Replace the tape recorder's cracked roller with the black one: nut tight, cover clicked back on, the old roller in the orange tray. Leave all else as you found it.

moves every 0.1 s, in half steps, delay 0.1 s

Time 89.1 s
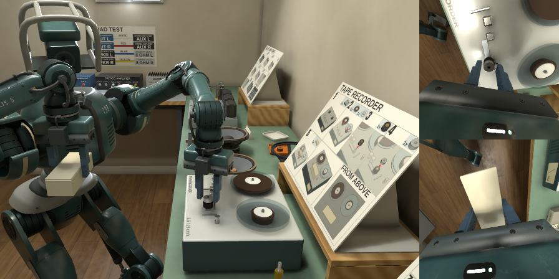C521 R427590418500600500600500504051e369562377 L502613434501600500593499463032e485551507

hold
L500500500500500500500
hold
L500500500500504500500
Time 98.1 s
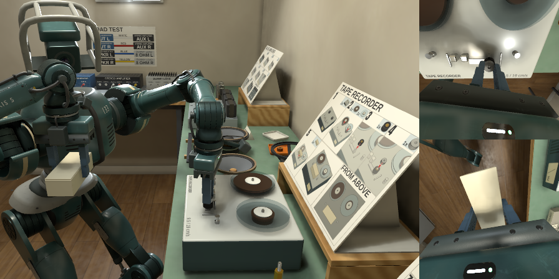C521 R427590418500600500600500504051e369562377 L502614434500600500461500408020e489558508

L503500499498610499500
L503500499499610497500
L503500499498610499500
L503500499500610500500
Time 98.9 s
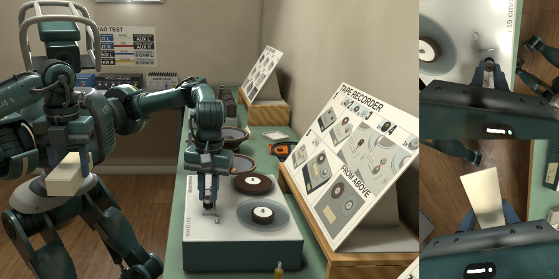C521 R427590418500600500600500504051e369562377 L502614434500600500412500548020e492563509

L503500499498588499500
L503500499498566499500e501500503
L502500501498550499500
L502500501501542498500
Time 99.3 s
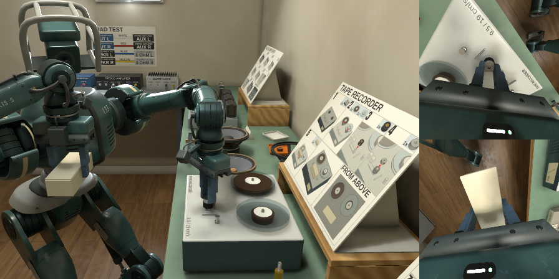C521 R427590417500600500600500504051e369562377 L502614434500600500450500587020e493564509

L502500501501540498500
L502500501498538499500
L502500501500538500500
L502500501501538498500
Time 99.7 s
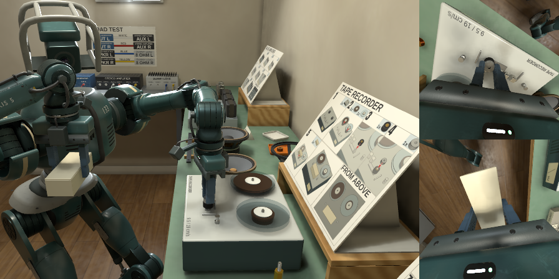C521 R427590417500600500600500504051e369562377 L502614434500600500478500597020e493565509

L502500501501540498500
L502500501500540500500
L502500501500540500500
L502500501500538500500
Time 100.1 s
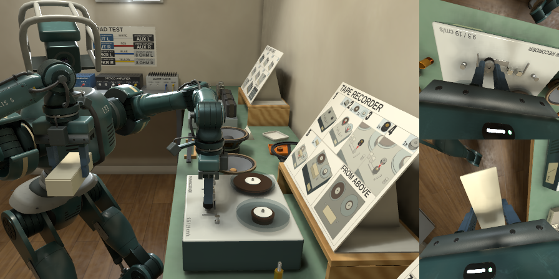C521 R427590417500600500600500504051e369562377 L502614434500600500507500600021e493566509

L500500500500500500500
hold
hold
hold
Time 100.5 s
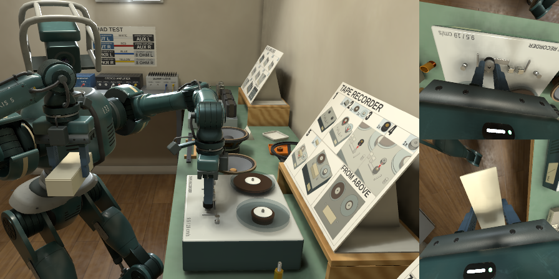C521 R427590418500600500600500504051e369562377 L502614434500600500507500600020e493566509

hold
L500500500500500500525
hold
hold
hold
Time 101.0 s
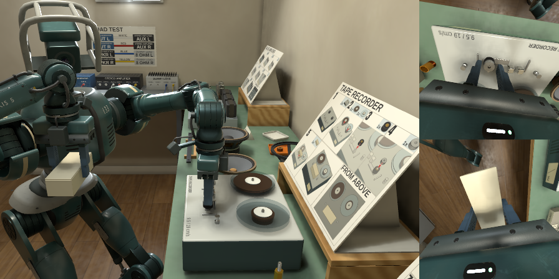C521 R427590418500600500600500504051e369562377 L502614434500600500507500600043e493566509

hold
L499486502
L499464502
L498448510500498500500
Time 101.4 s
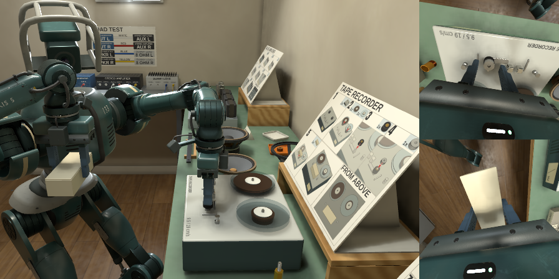C521 R427590418500600500600500504051e369562377 L502610434500600500507500600045e492564509

L496446520500494500500
L495454541500488500500
L492468564500482500500
R517500507 L490478583500478500500
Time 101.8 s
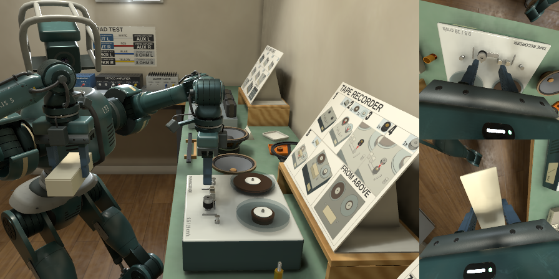C521 R427590417500600500600500504051e369562377 L501600443500600499498501600045e495559517

R541502516 L488484593502474501500
R568506525 L489486597501474503500
R589508532 L490486600501474503500
R598508536 L488486599502472501500e504488597
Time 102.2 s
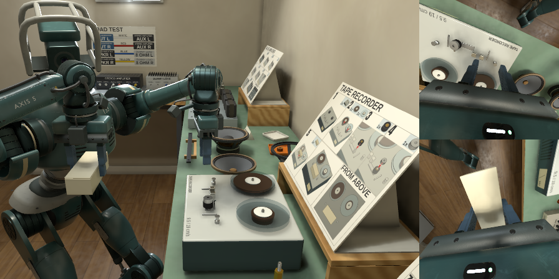C521 R441591422499600500600501504051e383559380 L499597464500600500478500598045e500557538

R602510537 L488486599500472500500
R602508535 L488486599500472500500
R604508536 L489486597502472501500
R603510538e583490555 L488486599501472503500
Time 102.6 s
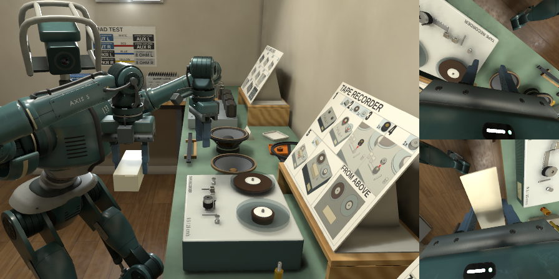C521 R464593430499600500600501504051e404557389 L497594486501600500458501591045e499556560

R602512537 L488484599501474503500
R604514536 L487486597502474501500
R602518535 L489488591502474501500
R594518534 L490488579502478501500
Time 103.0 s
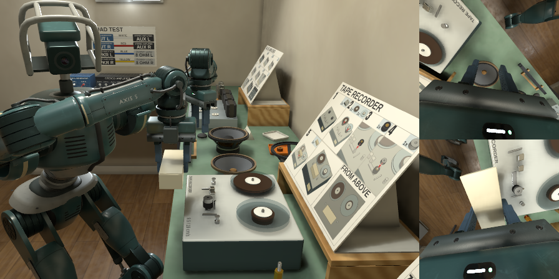C521 R486596438499600500600501504051e422557404 L494591507500600500440500580045e495560579

R583518529 L493490558502484501500
R563514521 L495494531502492501500
R542510514 L500498511
R525506507501500498500 L499500502500500500500
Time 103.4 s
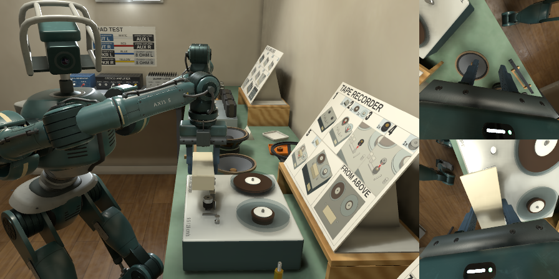C521 R501600443500600500600500504051e432560417 L494589515500600500434500575045e492563585

R514504504 L500500500
R506502501
R502500501
hold
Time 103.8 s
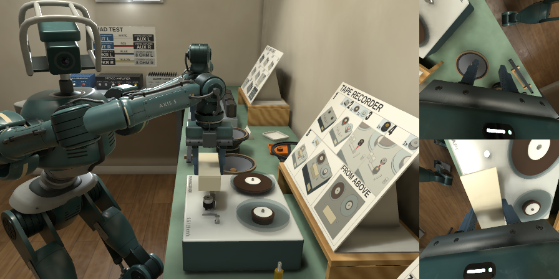C521 R502600443500600500600500504051e433561418 L494589516500600500434500575045e492563586

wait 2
R500520500503498499500
R501540498e500514485
R502550496504500500500e499520482
R501550498506500501500e500524480 Le495494502
R501546498
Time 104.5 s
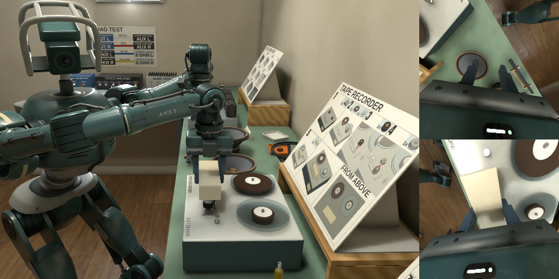C521 R503609443501600503600499505051e433565414 L494589516500600500434500575045e492562586

R501536498504500500500
R501522498
R501512498
hold
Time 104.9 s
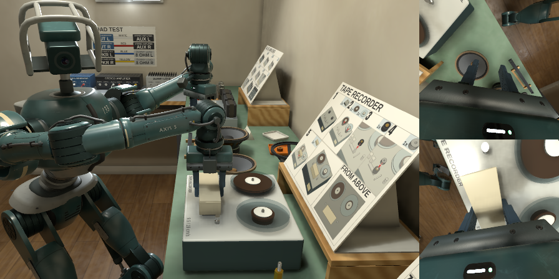C521 R503616443500600506600499505051e433569413 L494589515500600500434500575045e491562586

R499502502
R498500506
R499500506498500499500
R500502504496500500500
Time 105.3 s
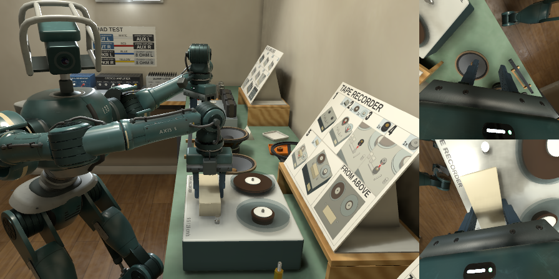C521 R503616443501600505600499505051e433569413 L494589515500600500434500575045e491562586

R500502504496500500500
R500504504496500500500
R499506502496500500500
R499510502
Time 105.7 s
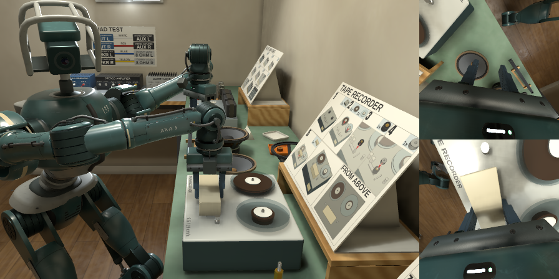C521 R503617443500600501600500504051e433568414 L494589515500600500434500575045e491562586

R500514500
R500518500
R500524500
hold
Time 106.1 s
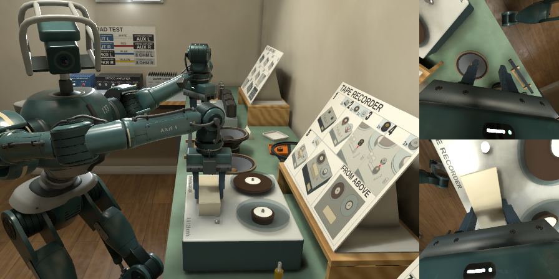C521 R503618443501600500600499504051e433569414 L493589516500600500434500575045e491562586

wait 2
R502516501
R502508501
R502502501
R500496500
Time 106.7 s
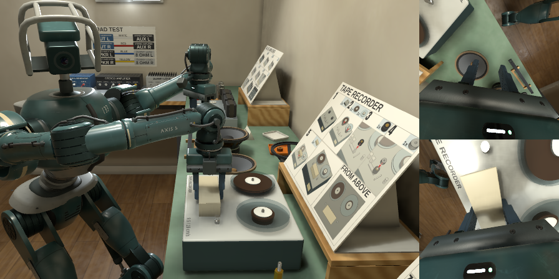C521 R503618443500600500600500504051e433569414 L494589516500600500434500575045e491562586

hold
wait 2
R500500500
hold
hold
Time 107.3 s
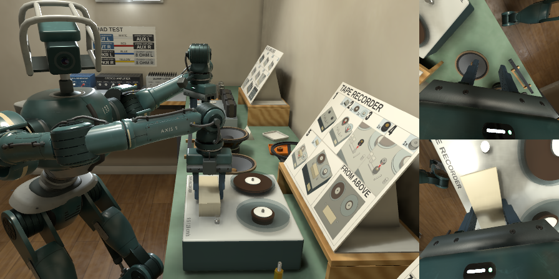C521 R503618443500600500600500504051e433569414 L494589515500600500434500575045e491562586

hold
R500500500500500500529
hold
hold
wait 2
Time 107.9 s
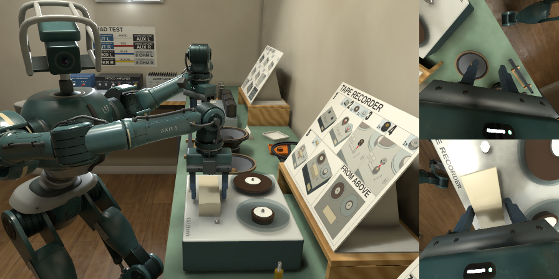C521 R503618443500600500600499504076e433569414 L494589516500600500434500575045e491562586

hold
R500492500
R500470500
R499448502
